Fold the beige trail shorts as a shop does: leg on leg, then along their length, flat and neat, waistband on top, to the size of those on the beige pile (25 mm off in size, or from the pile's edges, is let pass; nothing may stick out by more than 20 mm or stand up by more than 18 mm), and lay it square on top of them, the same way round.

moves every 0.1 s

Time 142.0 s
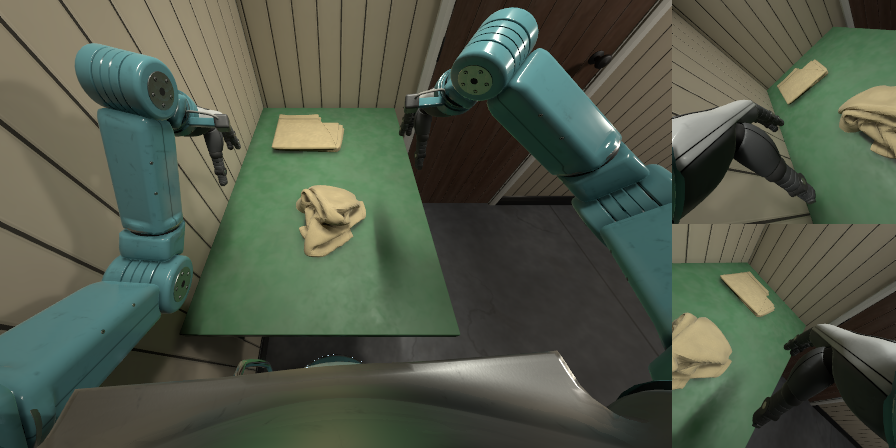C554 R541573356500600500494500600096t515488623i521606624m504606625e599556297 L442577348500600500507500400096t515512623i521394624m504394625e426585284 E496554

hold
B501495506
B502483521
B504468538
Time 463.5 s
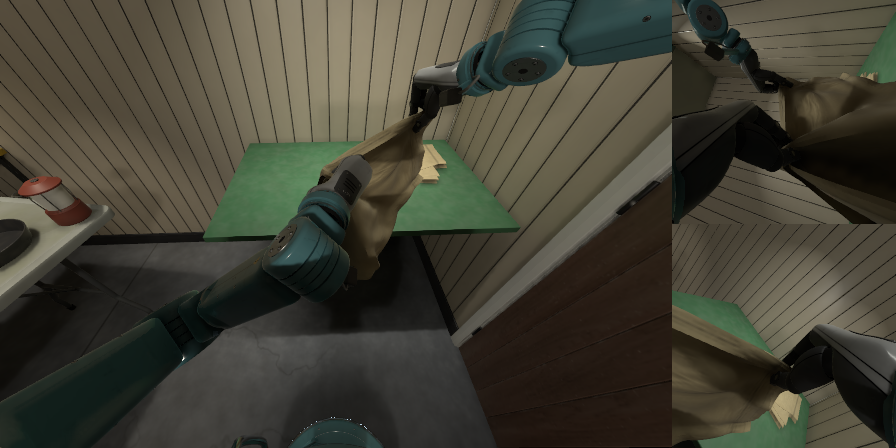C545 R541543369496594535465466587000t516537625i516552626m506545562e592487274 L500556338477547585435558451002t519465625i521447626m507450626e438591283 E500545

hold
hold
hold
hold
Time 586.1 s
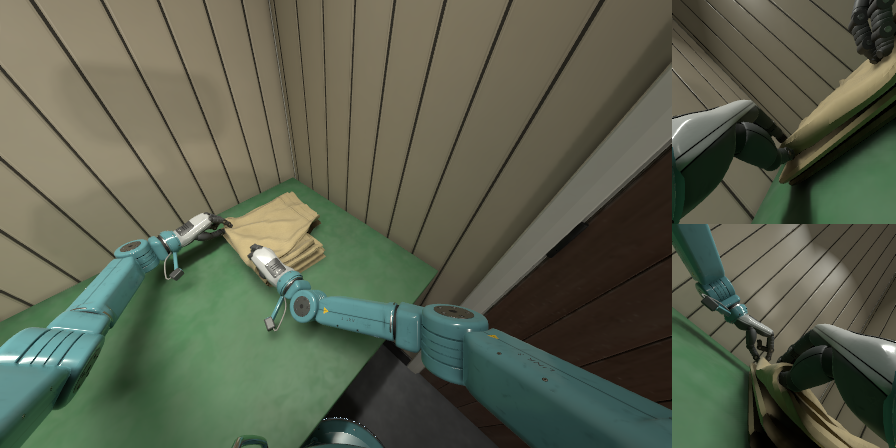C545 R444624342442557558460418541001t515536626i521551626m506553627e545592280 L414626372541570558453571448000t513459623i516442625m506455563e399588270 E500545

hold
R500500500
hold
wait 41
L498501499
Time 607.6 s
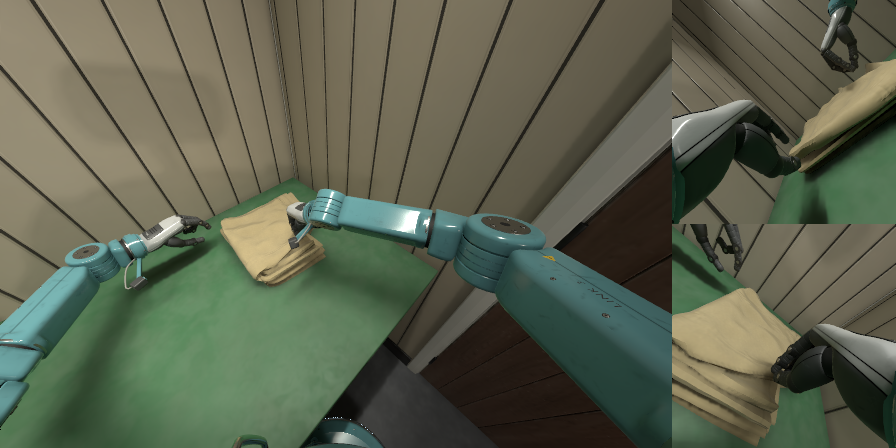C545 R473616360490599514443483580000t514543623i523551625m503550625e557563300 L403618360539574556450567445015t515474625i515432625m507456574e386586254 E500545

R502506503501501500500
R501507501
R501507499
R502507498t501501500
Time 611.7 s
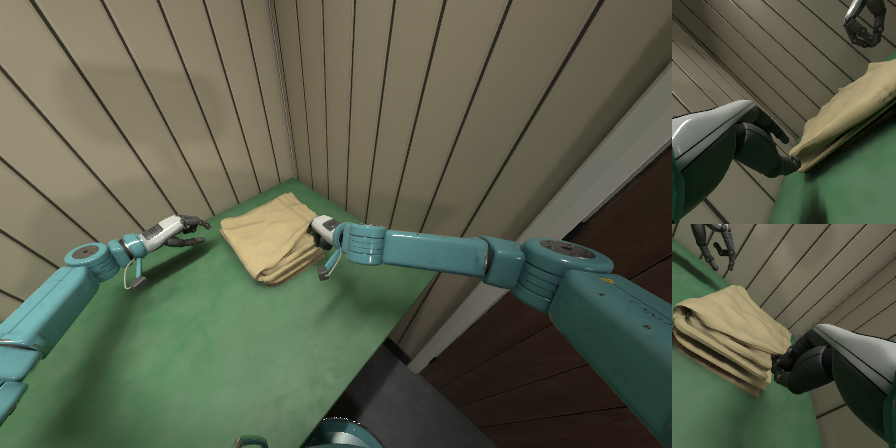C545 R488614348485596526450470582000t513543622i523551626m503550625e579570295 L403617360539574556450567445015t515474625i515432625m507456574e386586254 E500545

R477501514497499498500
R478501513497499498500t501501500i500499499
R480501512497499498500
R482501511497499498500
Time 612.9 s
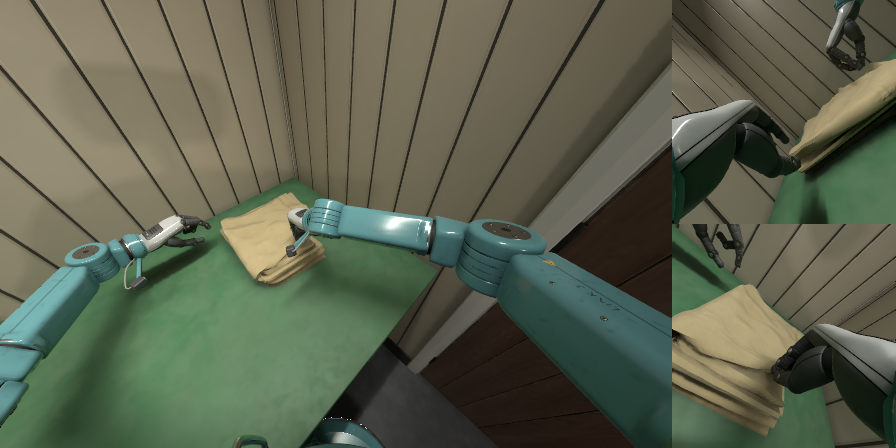C545 R474619356491599515447483583000t514543622i522551626m504550625e558565300 L403618360539574556451567445015t515474625i515432625m507456574e386586254 E500545

R500511499
R500511499 L500500500
R500508499
R500505499
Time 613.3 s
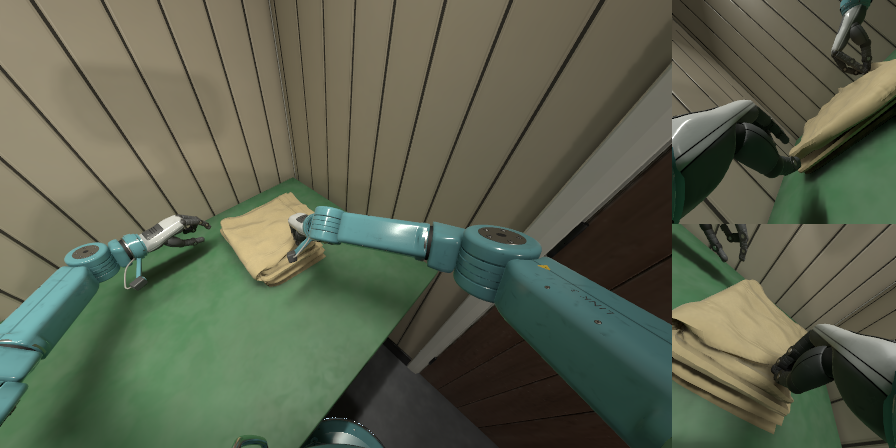C545 R474622356491599515447483583000t514543622i522551626m504550625e557567299 L403617360539574556451567445015t515474625i515432625m507456574e386586254 E500545

R501503499t501506498i499492497m500493499
R502502498t503518493i498484493m501489496
R504501497t504528486i496477488m501486493
R505501495t505529486m501488493
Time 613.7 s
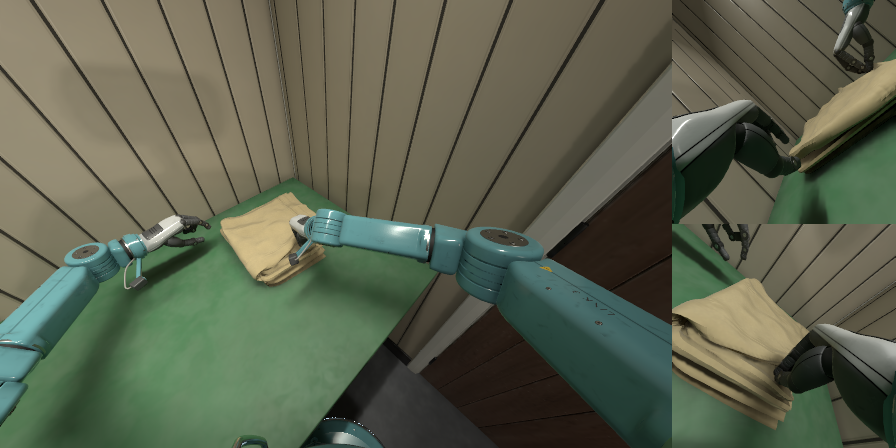C545 R475623355491599515447483583000t512544622i518549625m505548626e559568298 L403617360539574556450567445015t515474625i515432625m507456574e386586254 E500545

R506501494
R506500494i498478488
R506500494t506527486
R506500494i497479489
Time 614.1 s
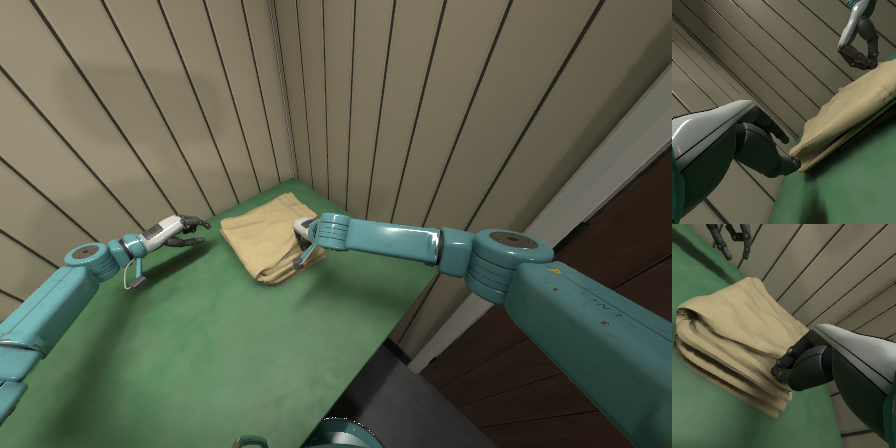C545 R478623352491598515447483583000t513546622i522547624m504549626e562569298 L403617360539574556451567445015t515474625i515432625m507456574e386586254 E500545

R506500494
R506500494
R506501494
R507501493
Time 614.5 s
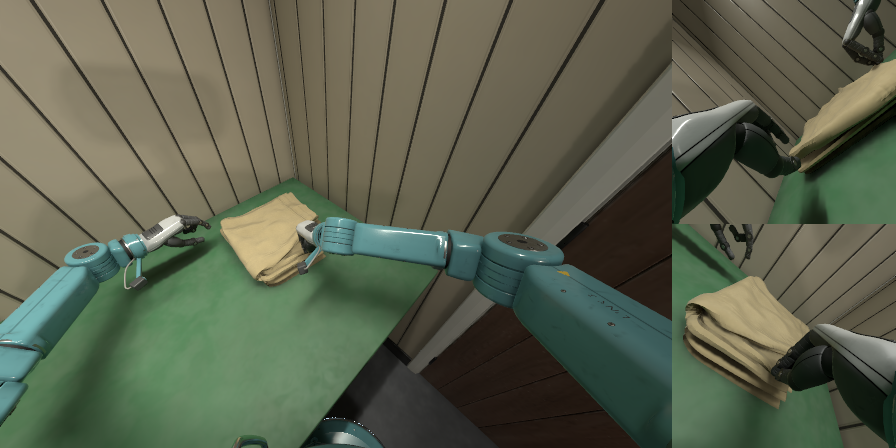C545 R480623349491598515447483583000t513546622i521547625m504549626e566570297 L403617360539574556451567445015t515474625i515432625m507456574e386586254 E500545

R507500493
R506500493
R506500494
R506500494
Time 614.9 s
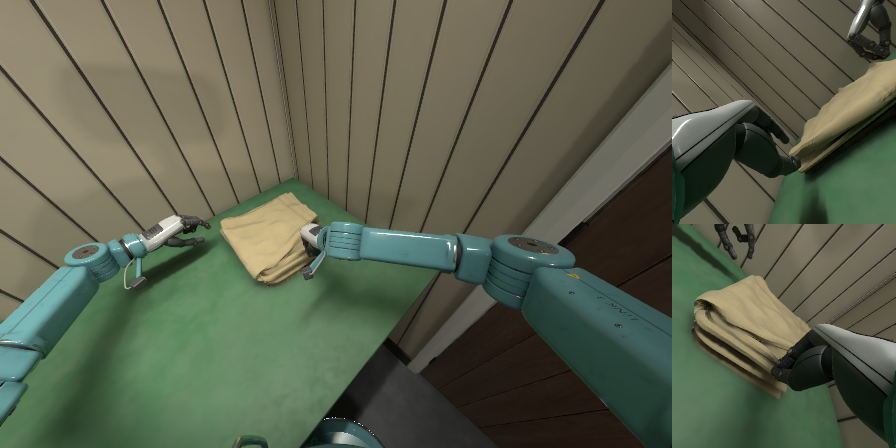C545 R483623346491598515447483583000t513546622i521547625m504549626e569570297 L403617360539574556451567445015t515474625i515432625m507456574e386586254 E500545

R506500495
R506500495
R505498496501501501500t503506498i499497498m500499497
R505495497502501502500t502502499i500499499m500500498e508498499
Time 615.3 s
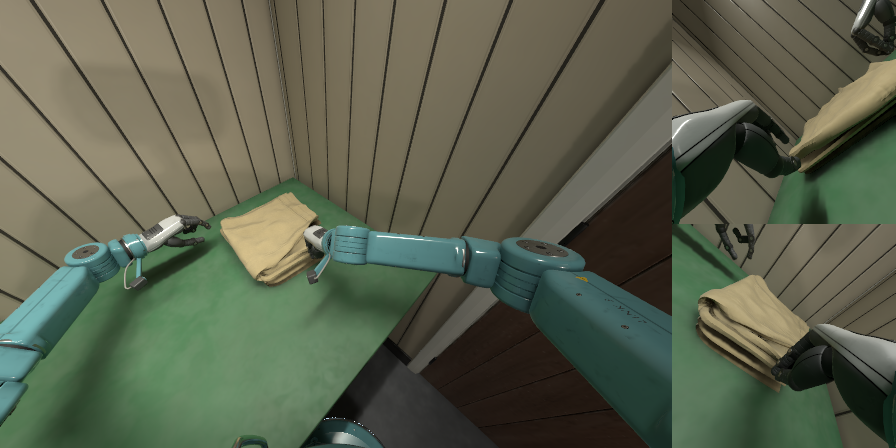C545 R485623345490598516448481583000t513546623i521549625m504550626e573571296 L403617360539574556451567445015t515474625i515432625m507456574e386586254 E500545

R506492499503501502500t502504498
R506488501503501501500t501501499i501497499m500499499
R507486501502502501500t501499500i500499500m499499500
R506486502502502502500i500499500
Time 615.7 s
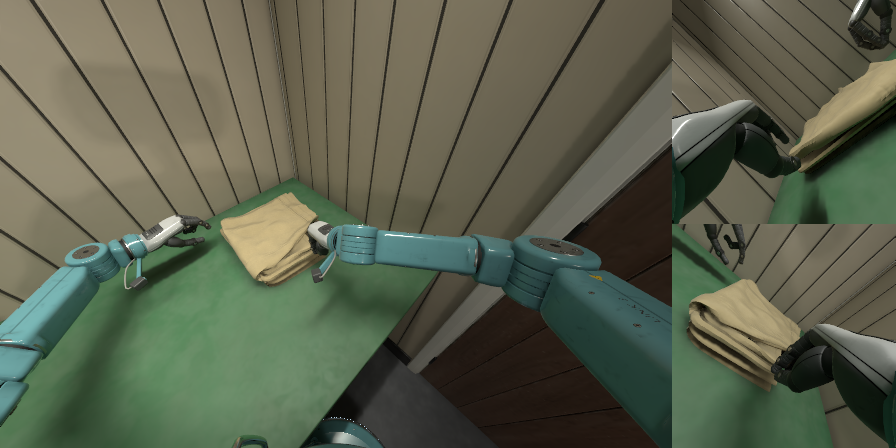C545 R488618345488597520450477583000t513545622i523551626m503551626e576570296 L403618360539574556451567445015t515474625i515432625m507456574e386586254 E500545

R504492501m500499500
hold
hold
hold
R498497509502501500500
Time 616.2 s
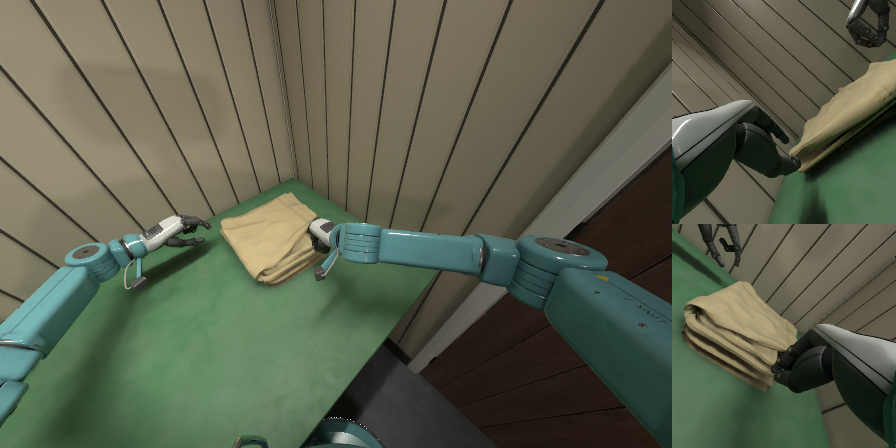C545 R489616345487597520450476583000t513544622i523551626m503551626e578569295 L404618360539574556451567445015t515474625i515432625m507456574e386586254 E500545

R497495518503501501500
R496495521503501502500
R497497521502502502500m500499499
R496497520503502501500
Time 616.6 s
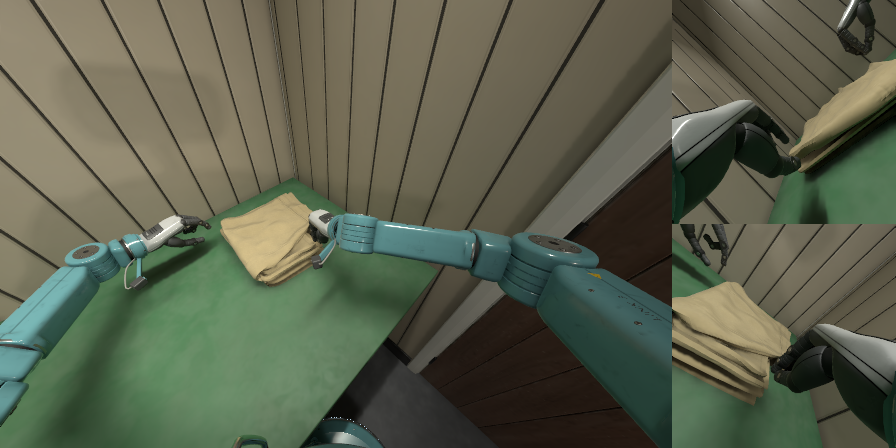C545 R487615353486596524453472583000t513544622i523551626m503551626e575569296 L403618360539574556450567445015t515474625i515432625m507456574e386586254 E500545

R496497520503501501500e490496504
R495498520503501502500e490496504
R496498521503502502500
R496499520503502501500
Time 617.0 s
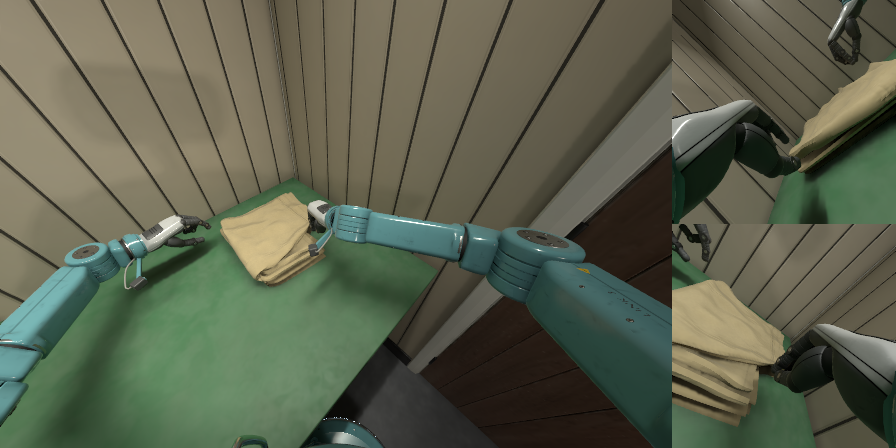C545 R485614362485595529455468583000t513544622i523551626m503551626e570567298 L403617360539574556450567445015t515474625i515432625m507456574e386586254 E500545

R495499520503502501500
R495500520503501502500
R495501520503501502500
R495501521503501502500m501498499
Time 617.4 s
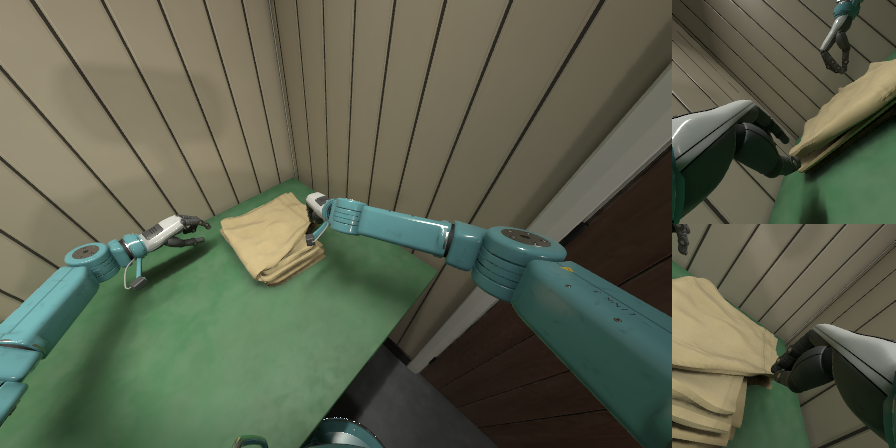C545 R483613371483593533457463583000t513544622i523551626m503551626e564568298 L403617360539574556450567445015t515474625i515432625m507456574e386586254 E500545

R494502522503502501500
R493503524503502501500
R492504525503501501500
R493505523503501501500
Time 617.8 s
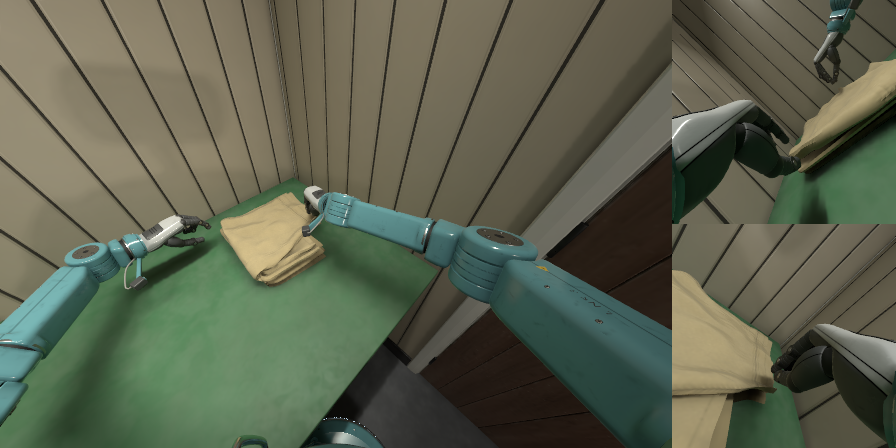C545 R480615381482591537460459582000t514544622i523551626m504551625e554567298 L403617360539574556450567445015t515474625i515432625m507456574e386586254 E500545

R494505520503501502500
R495505515503501502500
R497506510503502501500
R498506505
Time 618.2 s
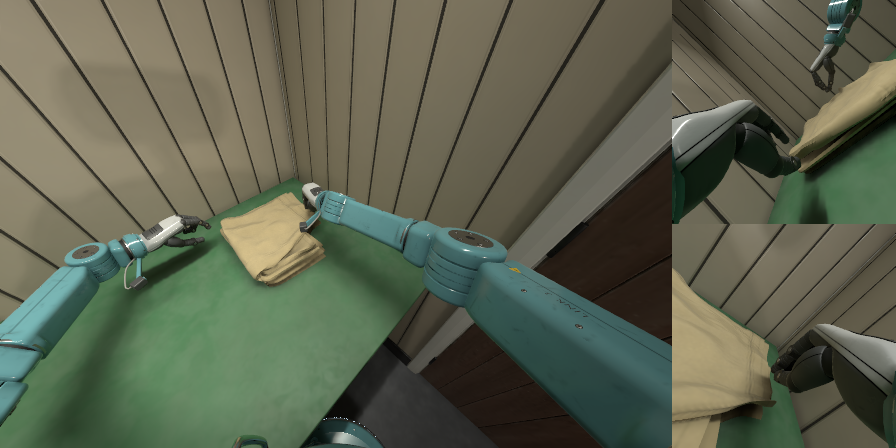C545 R478617388481589541462455581000t514544622i523551626m504551625e544567297 L403617360539574556450567445015t515474625i515432625m507456574e386586254 E500545

R499506501
R500506500
R500507500
R500507500
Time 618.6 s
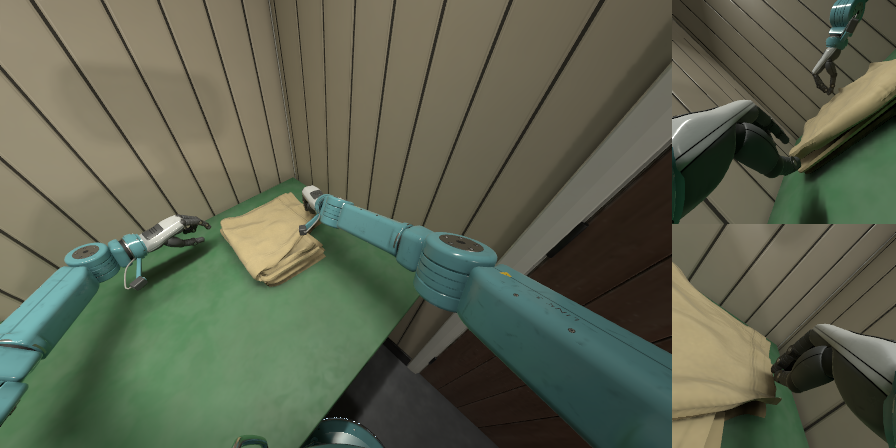C545 R478620389481589541463455581000t514544622i523551626m504551625e541568296 L403617360539574556450567445015t515474625i515432625m507456574e386586254 E500545

R500507500
R500506500
R500504500
R502502499i499498499
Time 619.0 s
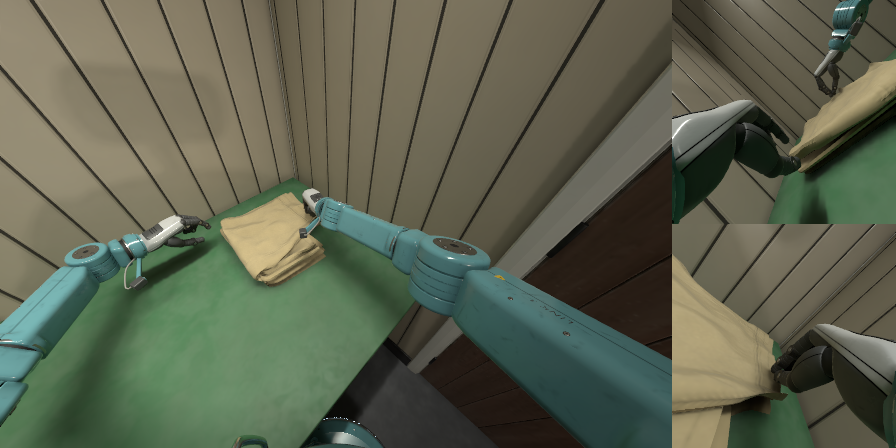C545 R478622389481589541463455581000t514544622i523551626m504551625e539569295 L403617360539574556451567445015t515474625i515432625m507456574e386586254 E500545

R503501498
R504501497
R505501495
R507501494i500498500
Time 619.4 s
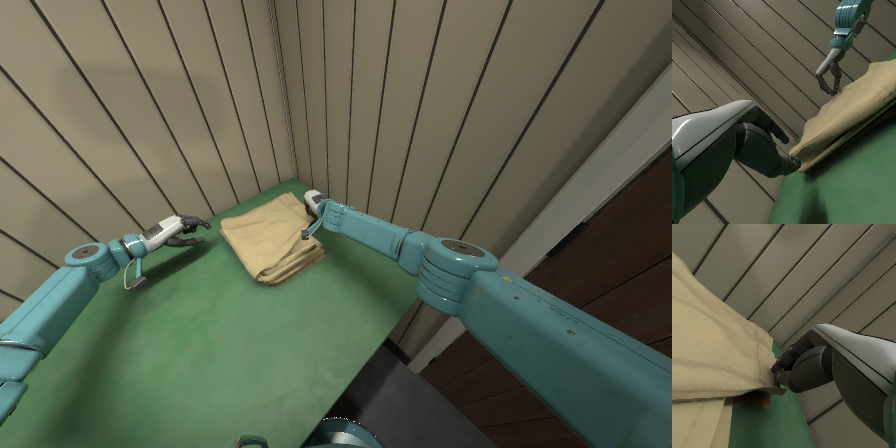C545 R480622387482589541463455581000t514544622i522551626m504551625e544571295 L403617360539574556451567445015t515474625i515432625m507456574e386586254 E500545

R507501493t501505498i499492497m500493498e519503502
R507501493t503517493i498484493m501489496
R507500493t505527486i496477488m501486493
R507501493t505528486
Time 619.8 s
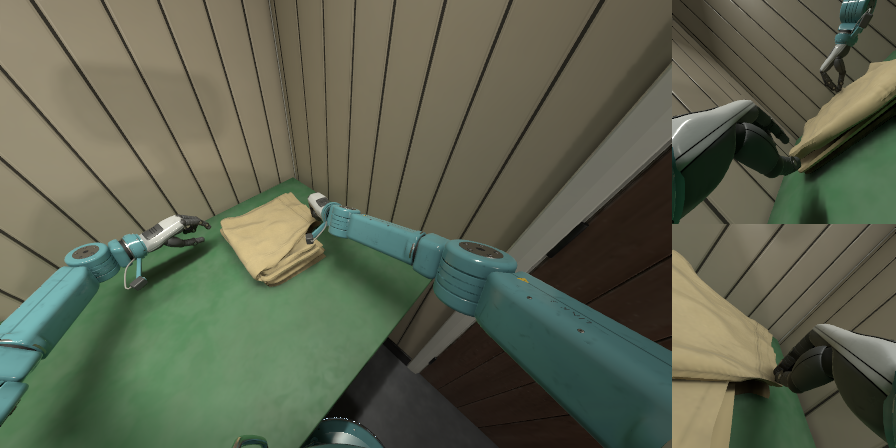C545 R483623384481589541463455581000t511544622i517550625m505549626e551572296 L403617360539574556451567445015t515474625i515432625m507456574e386586254 E500545

R506501494i502477489
R506502494t507528486i498478488
R506502494i497479489
R506502493
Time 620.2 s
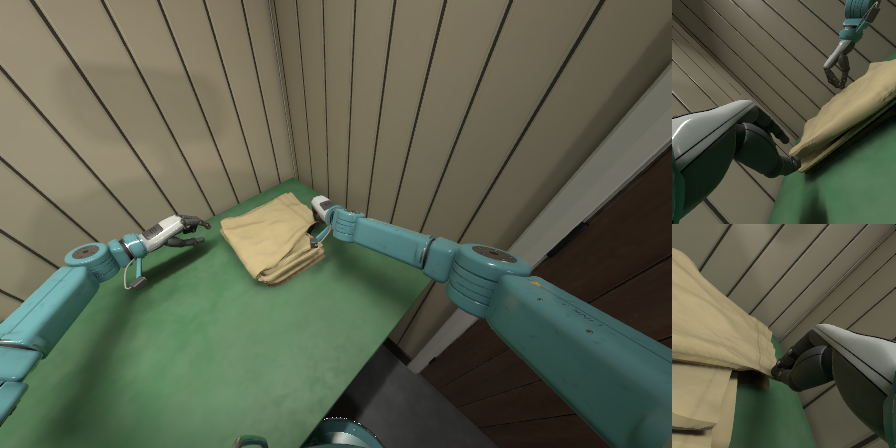C545 R485623382482589541463455581000t513546622i521547624m505549626e557574295 L403617360539574556451567445015t515474625i515432625m507456574e386586254 E500545

R506502494
R506501494
R506501494
R506500493502500501500
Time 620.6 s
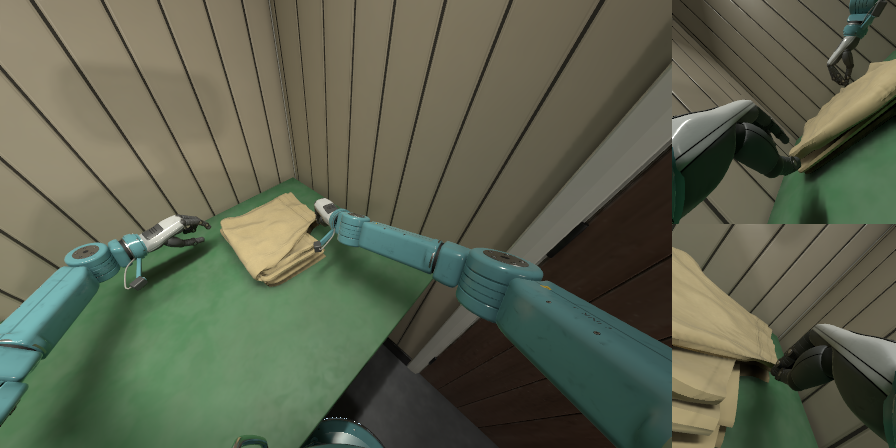C545 R488624379481589541463455581000t513546622i522547625m505549626e561576294 L403617360539574556451567445015t515474625i515432625m507456574e386586254 E500545

R506499492503500502500
R505496491504500502500
R504494491504500502500t503508498i498495498m499497497
R503492491505500502500t502505498i500498499m499499498
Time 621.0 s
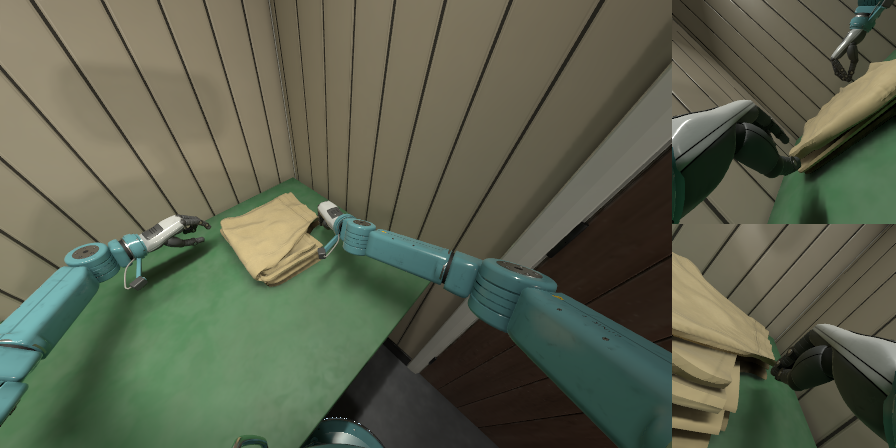C545 R490622375479586546464449578000t513546623i522548625m505549626e567580292 L403617360539574556451567445015t515474625i515432625m507456574e386586254 E500545

R503491490505499502500t502500500i500501500m499500499
R503489490504500502500t501499499i501500500m499500499
R503489491504500502500t501497500i501502501m499501500
R502493494t501499500
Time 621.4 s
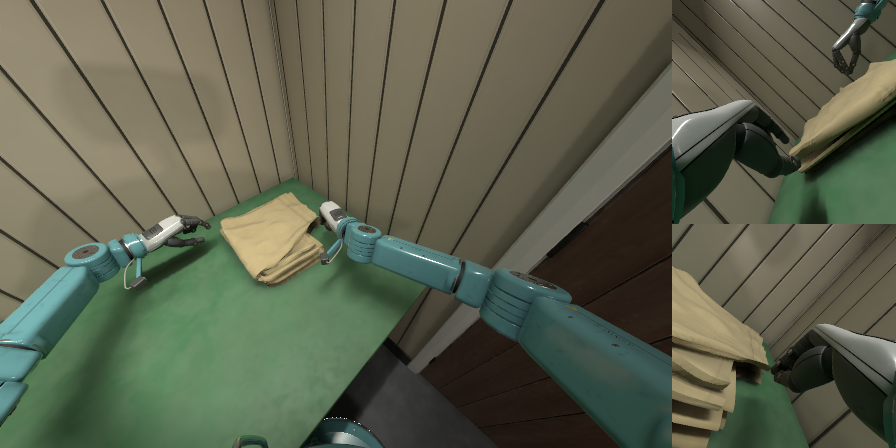C545 R491617372476582552465443575000t513543623i522549625m503551626e572583289 L403617360539574556451567445015t515474625i515432625m507456574e386586254 E500545

Rt501501500i500501500m500499500
hold
Ri500499499
Rm501499499 L501500499499500501500t500497500i500502500
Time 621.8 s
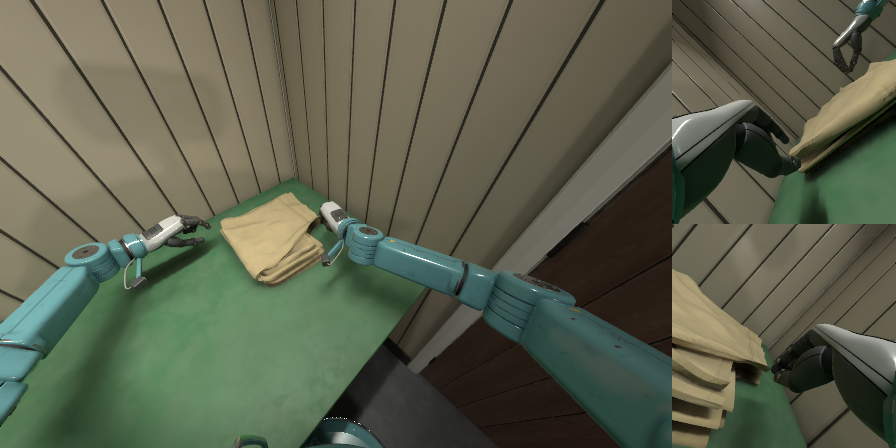C545 R491617371476582552465443574000t513543623i523551625m503551626e573583288 L403617360539574556451567445015t515474625i515432625m507456574e386586254 E500545

R500499500 L506497497498499503500t500495500i500504500
Ri499499500m501499499 L510495494496498504500t500494500i500504500
R500498500 L513494493496498505500t500495500i500504500
Rt501501500i499498500 L514494493496498505500t500495500i500504500
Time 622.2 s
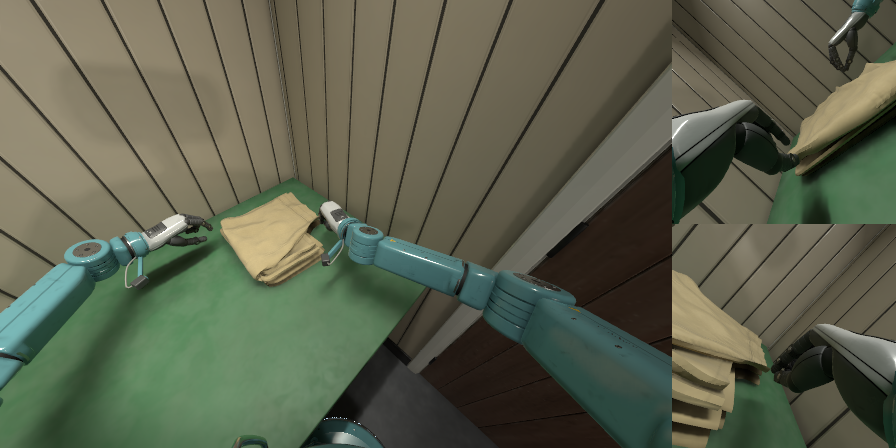C545 R491617371476582552465443574000t513543623i523551626m504551626e573583289 L407616358533578553448562441008t515468625i515436625m507456574e382583250 E500545

R500498500m500498499 L515496494496498505500t500495500i500504500
L514496494496498505500t500495500i500505500
R500498500t501502499e501496502 L514496494496498505500t500495500i500505500
L514496495495499505500t500495500i501505500
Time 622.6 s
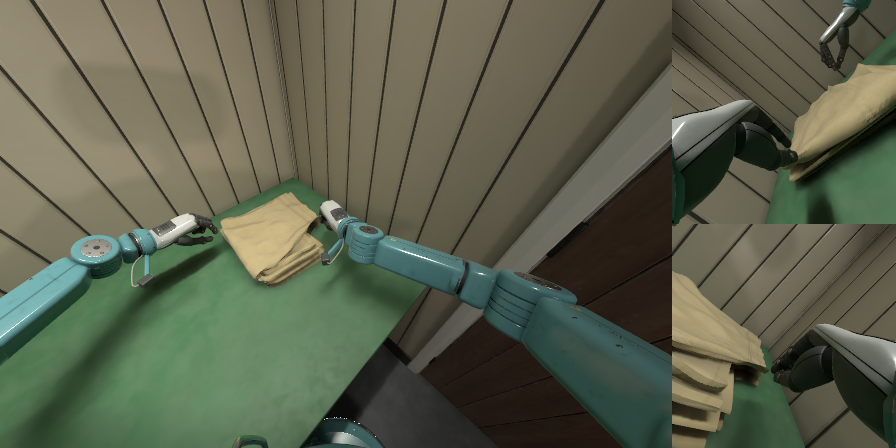C545 R491616371476582552465443574000t513543623i522550626m504551626e573582289 L413614355525584549446554436000t515463625i516441626m507456574e376576248 E500545

R500499500 L514497496495499506500t500494500i501505500e488474506
R500499500 L514498495496498506500i501505500e489473507
R500498500t501502500 L514499494496498505500i500505500
R499498500 L514499495496498504500t500495498i500504498m500500499
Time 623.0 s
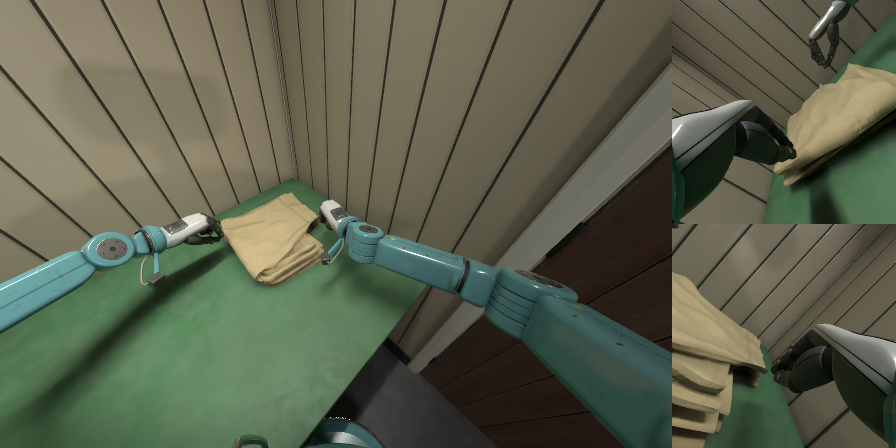C545 R491616371476582552465443574000t513543623i522550626m504551626e573582289 L418614353517588544443545431000t515458625i516446626m507456574e372566251 E500545

R499498500499499500500 L515500495495498505500t501484494i502515494m500500497
R498497500498499499500 L516500496495499505500t502481492i503518492
R498497500497498498500 L517501497495499505500t501490497i502509497m500500497
R496498499497498498500 L518502497495498505500t501497499i500503499m500500497e505507508
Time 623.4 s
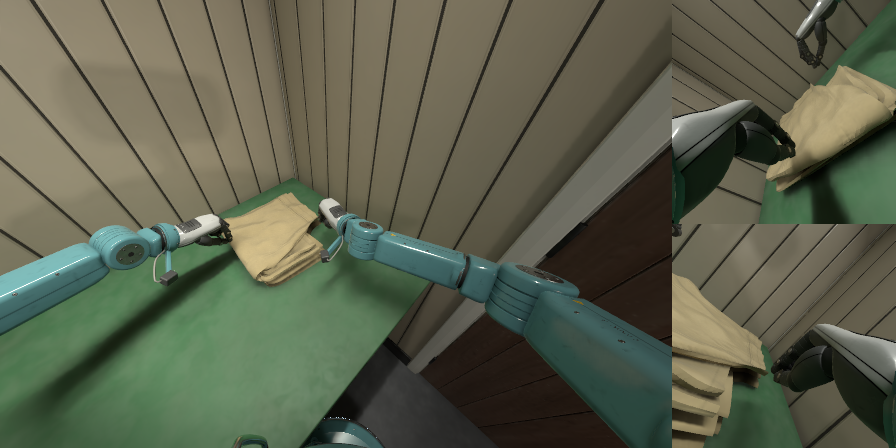C545 R490615371476584550463445575000t513543623i522550626m504551626e573579291 L425614351510592538441536428000t515456624i522448626m507456572e373565253 E500545

R496498499497498499500 L518503497495498506500m500500497
R494498498497498499500 L518503498495498506500t500497498m500500497
R494497499497498498500 L516504498496499505500
R493498498497498498500 L513504498496499505500
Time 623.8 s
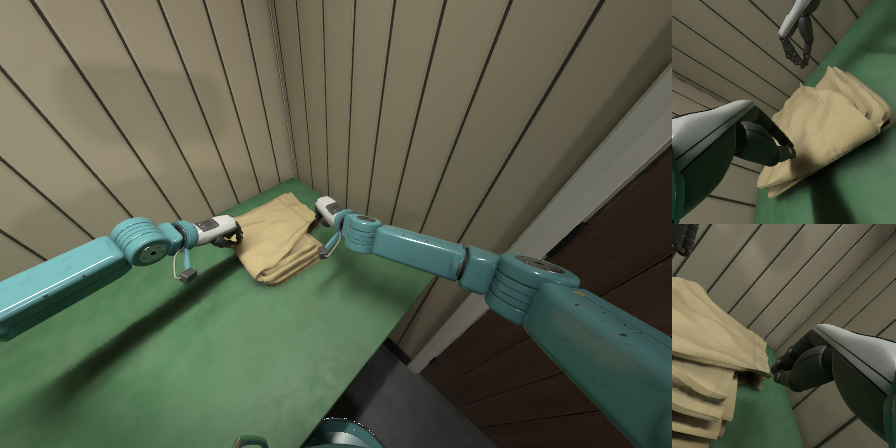C545 R488614370477586545460449576000t513543623i522550626m504551626e572576293 L432616349501595532441526424000t515458624i517447626m507456568e376569257 E500545

R493499498497498499500 L510505499495499505500i500503499
R493499499497498499500 L508504500495499505500
R493500499497498498500 L504505500497499503500
R493499498497498498500 L502506499i501503499
